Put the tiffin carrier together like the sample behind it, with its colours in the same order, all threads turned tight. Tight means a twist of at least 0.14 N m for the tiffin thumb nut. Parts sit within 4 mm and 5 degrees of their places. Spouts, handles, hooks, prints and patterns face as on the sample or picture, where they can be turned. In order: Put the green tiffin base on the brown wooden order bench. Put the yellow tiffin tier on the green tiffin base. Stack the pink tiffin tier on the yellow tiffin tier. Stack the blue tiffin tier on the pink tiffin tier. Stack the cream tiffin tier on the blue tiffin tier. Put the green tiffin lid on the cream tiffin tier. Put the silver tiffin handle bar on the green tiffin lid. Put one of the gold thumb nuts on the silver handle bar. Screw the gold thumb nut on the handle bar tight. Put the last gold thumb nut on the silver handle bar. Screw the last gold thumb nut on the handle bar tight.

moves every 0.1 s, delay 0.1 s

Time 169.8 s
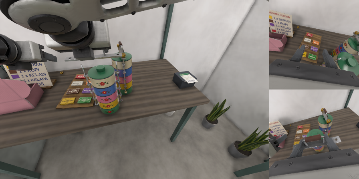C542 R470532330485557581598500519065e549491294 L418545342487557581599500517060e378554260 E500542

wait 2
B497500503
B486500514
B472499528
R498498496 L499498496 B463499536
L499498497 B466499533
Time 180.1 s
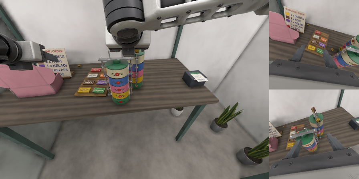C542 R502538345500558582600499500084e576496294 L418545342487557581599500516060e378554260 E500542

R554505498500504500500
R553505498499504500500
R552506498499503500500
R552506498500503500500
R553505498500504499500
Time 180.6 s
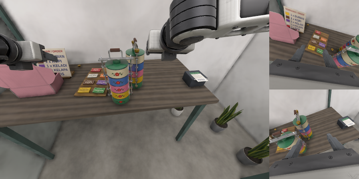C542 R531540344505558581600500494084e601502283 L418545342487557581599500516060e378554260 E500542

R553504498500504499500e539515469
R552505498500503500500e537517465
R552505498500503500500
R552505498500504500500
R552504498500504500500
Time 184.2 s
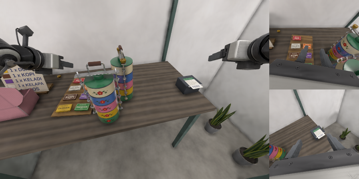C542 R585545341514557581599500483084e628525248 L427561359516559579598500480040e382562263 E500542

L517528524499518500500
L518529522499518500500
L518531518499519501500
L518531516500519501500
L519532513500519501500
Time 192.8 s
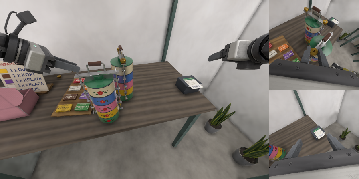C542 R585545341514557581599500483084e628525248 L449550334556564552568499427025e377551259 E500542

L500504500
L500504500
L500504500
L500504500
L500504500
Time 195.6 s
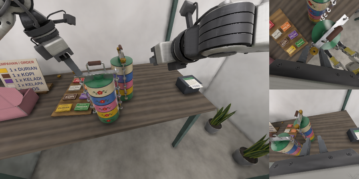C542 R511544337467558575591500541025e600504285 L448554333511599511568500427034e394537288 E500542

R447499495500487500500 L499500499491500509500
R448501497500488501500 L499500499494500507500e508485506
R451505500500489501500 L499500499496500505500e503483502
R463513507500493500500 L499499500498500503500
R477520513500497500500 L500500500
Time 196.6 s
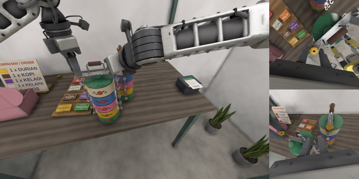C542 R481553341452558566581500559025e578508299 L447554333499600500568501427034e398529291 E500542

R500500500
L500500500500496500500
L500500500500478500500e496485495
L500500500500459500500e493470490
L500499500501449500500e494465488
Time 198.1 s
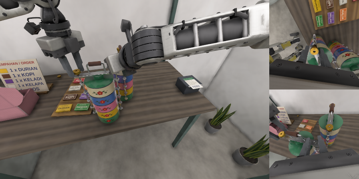C542 R481553341452558566581500559025e578508299 L447554333499600500521500598034e395513285 E500542

L500500500500489500500
hold
hold
R500500500500500500476 L500500500500500500482
hold
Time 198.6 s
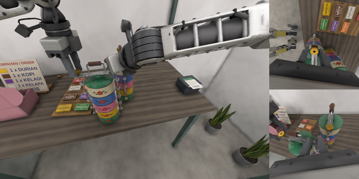C542 R481553341452558566581500559024e578508299 L447554333499600500503500600034e395513285 E500542

hold
hold
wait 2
L500500500500504500500
L500500500500523500500
L500500500500543500500
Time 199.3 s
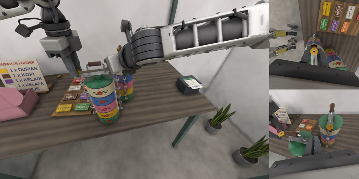C542 R481553341452558566581500559005e578508299 L447554333499600500509500600025e395513285 E500542

L500500499500553500500
L500500499499554500500e500503501
L500500500499554500500
L500500500499555500500
L500500499499555500500
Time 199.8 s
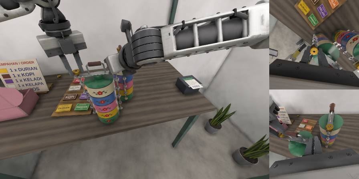C542 R481553341452558566581500559005e578508299 L447554333499600500587501549025e395516286 E500542

L500500499499555500500
L500500500499555500500e500501500
L499500500499554500500
L499500500499554500500
L499500500500555500500
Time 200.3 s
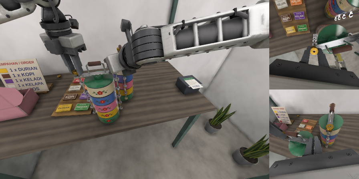C542 R481553341452558566581500559005e578508299 L447554333499600500587501451025e396517287 E500542

L499500500499555499500
L499500500499554500500e500496499
L499500500499554500500
L499500500499555500500e499496498
L499500500499555500500
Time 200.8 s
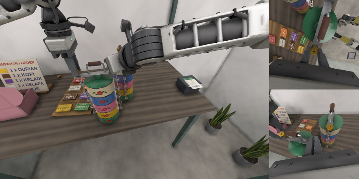C542 R481553341452558566581500559005e578508299 L447554333499600500504500400025e395517287 E500542

L499500500499554500500
L499500500499554500500
L499500500499555500500e500497499
L499500500499555500500
L499500500499554500500e501497500
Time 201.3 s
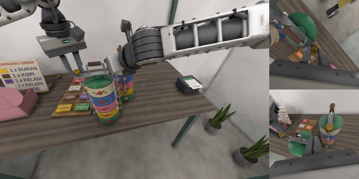C542 R481553341452558566581500559005e578508299 L447554333499600500417499444025e395518287 E500542

L499500500500554500500
L500500500500555500500
L500500500499555500500
L500500500499551500500
L500500500500532500500
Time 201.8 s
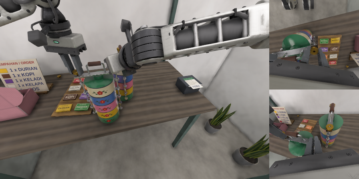C542 R481553341452558566581500559005e578508299 L447554333499600500412499548024e396520287 E500542

hold
L500500500500502500500
hold
hold
L500500500500500500510
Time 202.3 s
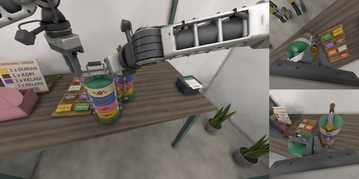C542 R481553341452558566581500559005e578508299 L447554333499600500418499557024e396520288 E500542

hold
hold
hold
L500500501500496500500
L500500501500478500500
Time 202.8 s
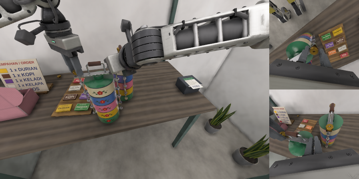C542 R481553341452558566581500559005e578508299 L447554333499600500414499552034e396520288 E500542

L500500500500458500500e499495498
L500500499500449500500
L500500500501448500500
L501500500501448501500
L500500500500447501500e500494498
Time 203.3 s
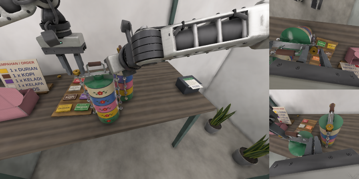C542 R481553341452558566581500559005e578508299 L447555333499600500408499462034e395518287 E500542

L500500500500447500500
L500500500501447500500
L500500500501447500500
L500500500501447500500
L500499500500448500500e500494498
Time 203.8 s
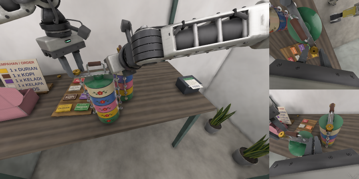C542 R481553341452558566581500559005e578508299 L447555333499600500481500402034e395516286 E500542

L500499500500448500500
L501500500500447500500
L501501500501447501500
L500500500501447501500
L500500500501448500500e500493497
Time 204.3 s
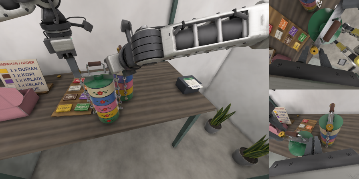C542 R481553341452558566581500559005e578508299 L447554333499600500571501430034e395514285 E500542

L500500500500448500500
L500500500500447500500
L500500501501447500500
L500500500501447500500
L500500500500447500500e501493498
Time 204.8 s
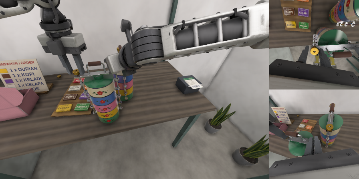C542 R481553341452558566581500559005e578508299 L447555333499600500598501520034e395511284 E500542

L501500500500448500500
L501499500500448501500
L500500500500447501500
L500500500500447500500
L500500500501447500500e501492497
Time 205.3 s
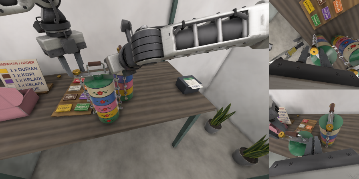C542 R481553341452558566581500559005e578508299 L447554333499600499547501588034e396508284 E500542

L500500500501447501500
L501499500500451501500
L501500500500470500500
L500500500500489500500
hold
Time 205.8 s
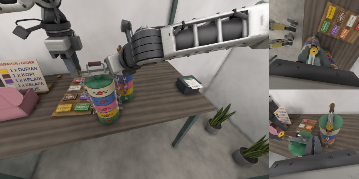C542 R481553341452558566581500559005e578508299 L447554333499600500482500598034e397505283 E500542

hold
L500500500500500500482
hold
hold
hold
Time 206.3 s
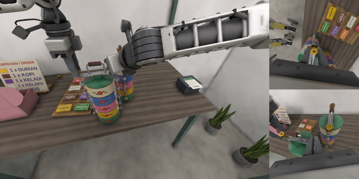C542 R481553341452558566581500559005e578508299 L447554333499600500481500598024e397505283 E500542

L500500500500504500500
L500500500500522499500
L500500500500541499490
L500500500500550500500
L500500500500552500500e500503502
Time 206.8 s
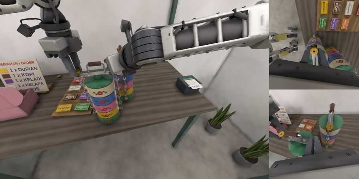C542 R481553341452558566581500559005e578508299 L447554333499600500531500595024e396508283 E500542

L500500500499553500500
L500500499499553500500
L500500499499552500500
L500500499499552500500
L500500500499553500500
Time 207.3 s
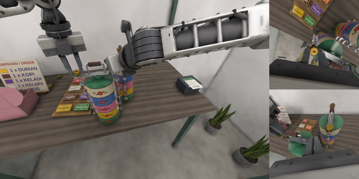C542 R481553341452558566581500559005e578508299 L447555333499600500596501527024e395511284 E500542

L500500500500553500500e500503501
L499500500500552500500
L499500500499552500500
L499500500499552500500
L499500500499552500500e499503500
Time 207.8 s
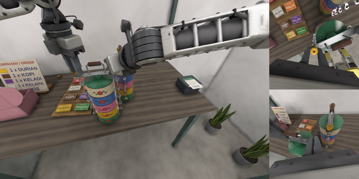C542 R481553341452558566581500559005e578508299 L447554333499600500570501428024e395513285 E500542

L499500500499552500500
L499500500499552500500
L499500500499553500500
L499500500499553500500
L499500500499552500500e499502500
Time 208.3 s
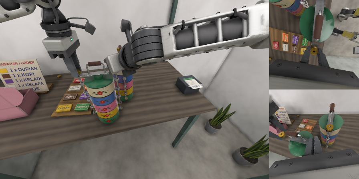C542 R481553341452558566581500559005e578508299 L448554333499600500479500402024e395516286 E500542

L499501500499552500500
L499501500499552500500
L499501500499552500500
L499501500499552500500
L499501500499552500500
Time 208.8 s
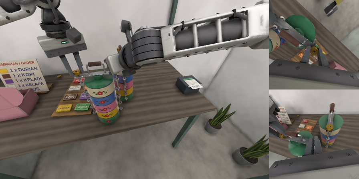C542 R481553341452558566581500559005e578508299 L447555333500600500408500462024e395518287 E500542

L499501501499553500500e501501501
L499501501499553500500
L499501500500552500500
L500501500500548500500
L500501500500531500500
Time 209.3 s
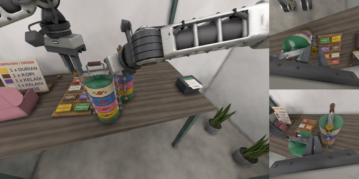C542 R481553341452558566581500559005e578508299 L447555333499600500411499545024e395520287 E500542

hold
hold
hold
L500501500500500500510
hold
hold
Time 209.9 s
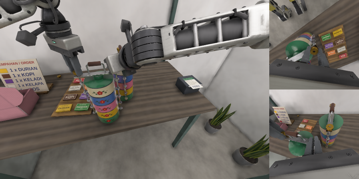C542 R481553341452558566581500559005e578508299 L447555333499600500416499554034e395520287 E500542

hold
L501499500500488500500
L500499500500468500500
L500500501500453500500e500493498
L500500501500448500500
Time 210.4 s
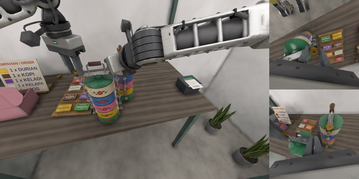C542 R481553341452558566581500559005e578508299 L447555333499600500401499516034e395519287 E500542

L501499500501447500500
L501500500500447501500
L500500500500447501500
L500500500501447500500
L500500500501448500500e498496497
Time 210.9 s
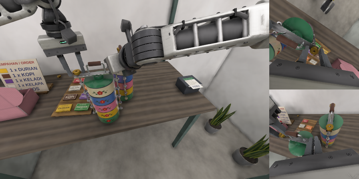C542 R481553341452558566581500559005e578508299 L447555333499600500426499433034e395517287 E500542

L500500500500448500500
L500500500500447500500
L500500500501447500500
L500500500501447501500e500494498
L500500500500447500500
